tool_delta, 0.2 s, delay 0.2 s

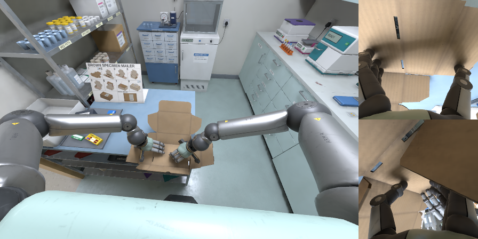R -11 684 289, -46 87 17, -59 -16 -79, 48, tips 0 -33 144, 23 34 146, 0 33 147, -23 33 147. L -186 699 324, 3 98 22, -100 1 9, 126, tips 0 88 137, 23 -91 136, 0 -85 139, -23 -85 139. Base. Head 5 52. Camera 1550, 0 78 62, 100 0 0

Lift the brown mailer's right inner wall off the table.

R505500507499501500504t500495503i500499501m500500500r500500500 L499502493501500500497t500475510i500520510m500516508r500517508 B500500500 E499500
